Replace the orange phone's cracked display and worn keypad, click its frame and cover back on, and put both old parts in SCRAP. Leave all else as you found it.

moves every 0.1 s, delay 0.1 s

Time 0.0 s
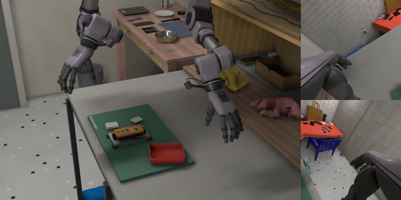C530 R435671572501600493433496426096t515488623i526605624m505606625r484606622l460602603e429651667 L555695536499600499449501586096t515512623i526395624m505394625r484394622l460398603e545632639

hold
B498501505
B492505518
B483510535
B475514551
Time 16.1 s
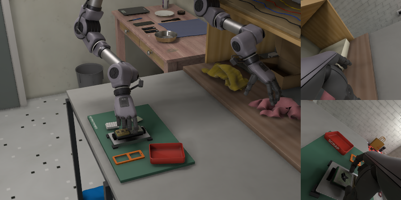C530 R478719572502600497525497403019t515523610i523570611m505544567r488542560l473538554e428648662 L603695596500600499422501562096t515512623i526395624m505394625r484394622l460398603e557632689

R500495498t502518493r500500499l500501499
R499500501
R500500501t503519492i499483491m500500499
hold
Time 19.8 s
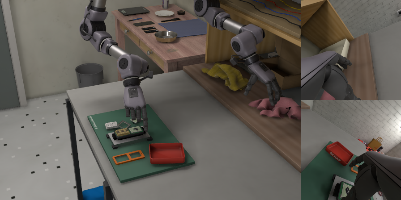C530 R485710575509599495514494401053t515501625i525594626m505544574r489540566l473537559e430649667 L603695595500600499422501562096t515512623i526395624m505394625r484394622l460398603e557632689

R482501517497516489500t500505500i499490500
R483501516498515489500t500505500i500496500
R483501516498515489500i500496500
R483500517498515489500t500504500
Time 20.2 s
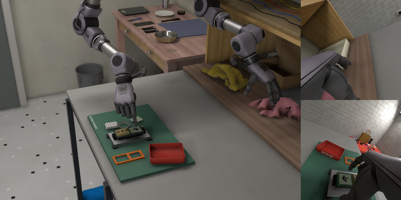C530 R479710581522597490492491401042t515507624i524585626m505544574r489540566l473537559e422645675 L603695596500600499422501562096t515512623i526395624m505394625r484394622l460398603e557632689

R483501517498515489500t500499500i500501500
R483501517498516489500t500499500i500499500
R482502517498516489500t500506500i499493499m500500499r500500499l500501499
R483505517498515489500t501514499i499485498m500500497r500500497l500500498
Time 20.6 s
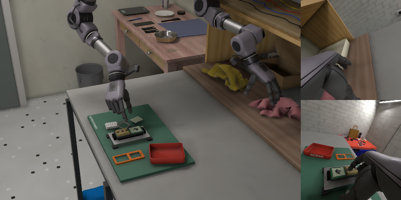C530 R472710588533592481468492405040t515508624i524584626m505544574r489540566l473537559e416640682 L603695595500600499422501562096t515512623i526395624m505394625r484394622l460398603e557632689

R484510516498515489500t500499500i500502500m500500501r500499500l500500501
R488516513498512491500t500495500m500500501r500500501
R492520508499507495500r500500502
R497516504500503498500i500502500
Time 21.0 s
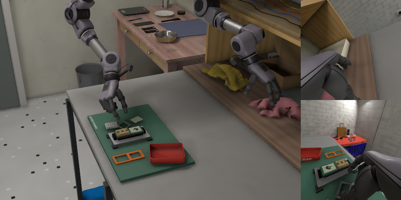C530 R466715593541587471450495413037t515511624i524583626m505544574r489540566l473537560e415639685 L603695596500600499422501562096t515512623i526395624m505394625r484394622l460398603e557632689

R499507501500501499500t500499500
R500501500
hold
hold
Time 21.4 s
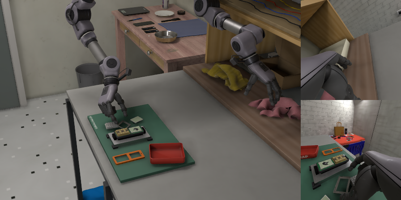C530 R465718594542586471449495414039t515509624i524583626m505544574r489540566l473537560e415639685 L603695595500600499422501562096t515512623i526395624m505394625r484394622l460398603e557632689

hold
R500505499500501499500t500502500i500498500
R500510499501502499500t500503500i500496500l500500499
R500512499t500509500i499491500m500500498r500500498l500500498
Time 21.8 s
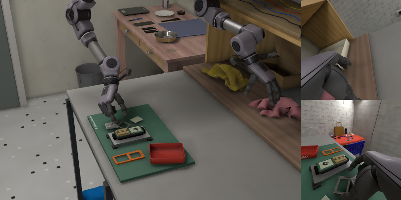C530 R465719593542586470448496415038t515510624i524582626m505544574r489540566l473537560e416640685 L603695596500600499422501562096t515512623i526395624m505394625r484394622l460398603e557632689

R500511499501501500500t500499500i500499500m500500501r500500499l500501500
R500509500t500498500i500503500m500500501r500500501l500500501
R500507500r500500501
hold
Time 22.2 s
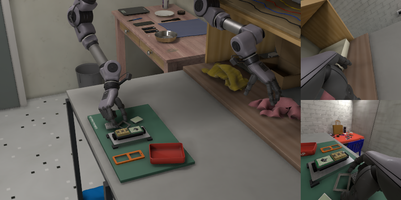C530 R466724593542586471447497415036t515511624i524581626m505544574r489540566l473538560e418641683 L603695596500600499422501562096t515512623i526395624m505394625r484394622l460398603e557632689

hold
R500501500500500500500
hold
Rt499503500i500498500
Rt499506500i499495500
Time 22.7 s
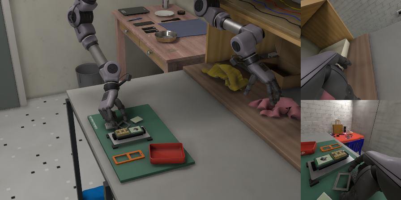C530 R465724593542586471447498415037t516511624i524581626m505544574r489540566l473537560e418641683 L603695595500600499422501562096t515512623i526395624m505394625r484394622l460398603e557632689

hold
R500501500t499505500i499495500
Ri499495500
Ri499495500
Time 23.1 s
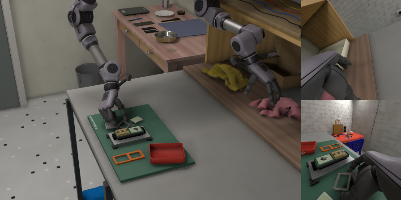C530 R466724593542586471447498415033t516512625i523575626m505544574r489540566l473537560e418641683 L603695596500600499422501562096t515512623i526395624m505394625r484394622l460398603e557632689

Ri499494500
Rt499500500i500499500
Rt500505500i500496499m500500499r500500499l500500499
Rt500507499i500495498m500500497r500500497l500500497
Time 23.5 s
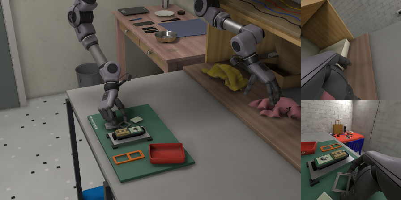C530 R465724593542586471447498415031t516511625i523572626m505544574r489540566l473537560e418641683 L603695595500600499422501562096t515512623i526395624m505394625r484394622l460398603e557632689

Ri500494499
R500497500m500500497r500500497l500500497
R500493500m500500497r500500497l500500498
R500490500500501502500t500507500m500500497l500501498
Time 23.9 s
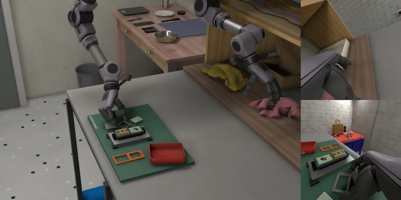C530 R465723593542586471447498415030t515513624i523571626m505544571r489540562l473538556e417641684 L603695595500600499422501562096t515512623i526395624m505394625r484394622l460398603e557632689

R499489500502501504500m500500497r500501498l500501498
R499487501503501507500
R498487502504500510500
R499490503504500509500
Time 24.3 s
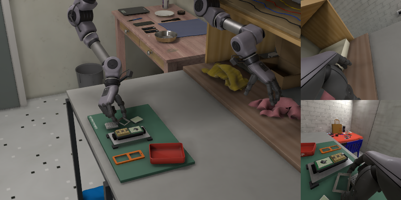C530 R465718594535590473446496416029t514513624i523571626m505544567r488541560l473538554e418641686 L603695595500600499422501562096t515512623i526395624m505394625r484394622l460398603e557632689

R499493502503501506500
R499497501502501503500
hold
Rt502506500m500500499r500500499
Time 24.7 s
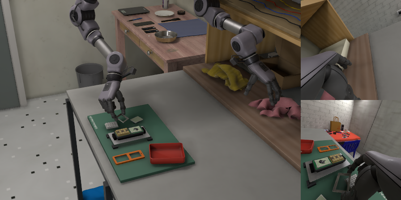C530 R464716595528593477446495416029t514513624i523571626m505544567r488541560l473538554e419641687 L603695595500600499422501562096t515512623i526395624m505394625r484394622l460398603e557632689

hold
R500499500500500501500
R499499501500498503500
R499499502501496506500
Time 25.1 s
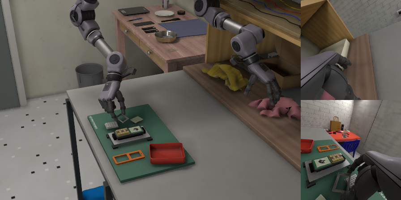C530 R464716595527594477446495416029t515513625i523571626m505544566r488541559l473538554e419641687 L603695596500600499422501562096t515512623i526395624m505394625r484394622l460398603e557632689

R497498503502494511500
R496498503503493514500
R496498503503492515500
R496498504503491516500
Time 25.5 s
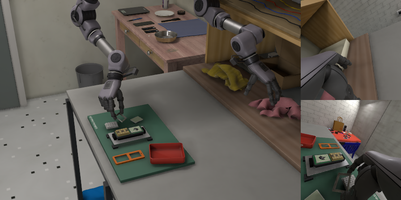C530 R461715596510598482458488410029t515513625i523571626m505544566r488541559l473538554e421642688 L603695595500600499422501562096t515512623i526395624m505394625r484394622l460398603e557632689

R496498504503491516500
R495498504503491516500
R495498504503491516500
R496498505503491517500
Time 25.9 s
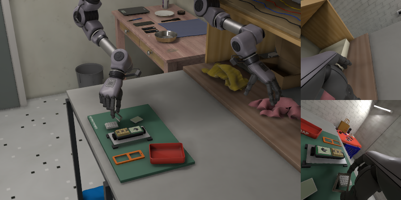C530 R459714598489598486474483405029t515513625i523571626m505544566r488541559l473538554e424643689 L603695595500600499422501562096t515512623i526395624m505394625r484394622l460398603e557632689

R496499505503491517500
R496499504503491516500
R495499504503491516500
R496499505503491516500
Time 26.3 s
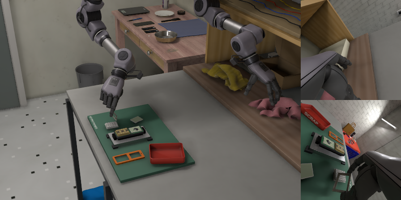C530 R456713600467593486491483402029t515513625i523571626m505544566r488541559l473538554e427644691 L603695595500600499422501562096t515512623i526395624m505394625r484394622l460398603e557632689

R496499505503491516500
R496500505502491516500
R495502506501491515500
R495503506500490515500
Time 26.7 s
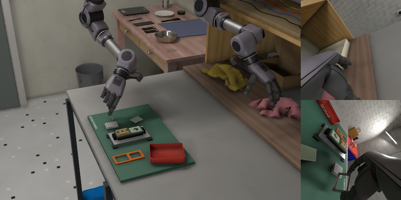C530 R454713602450585484506485401029t515513625i523571626m505544566r488541559l473538554e429644693 L603695595500600499422501562096t515512623i526395624m505394625r484394622l460398603e557632689

R495503506499490515500
R496504506498490515500
R496505507497489514500
R496506507496489513500
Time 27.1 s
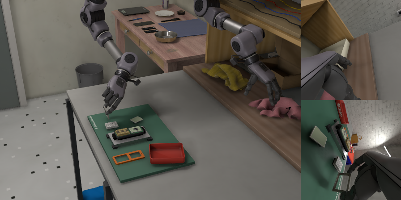C530 R451714604435571473525486404029t515513625i523571626m505544566r488541559l473538554e429643695 L603695596500600499422501562096t515512623i526395624m505394625r484394622l460398603e557632689

R495507507495488513500
R495508507494488512500
R496507506495491510500
R498505503497494506500
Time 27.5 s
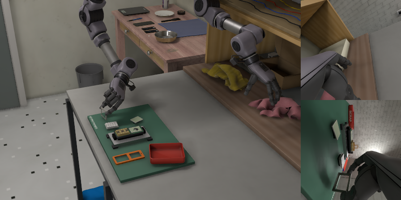C530 R449716607429554455544484412029t515513625i523571626m505544566r488541559l473538554e428643695 L603695596500600499422501562096t515512623i526395624m505394625r484394622l460398603e557632689

R499502501499496503500
hold
R500501500500500500500
hold
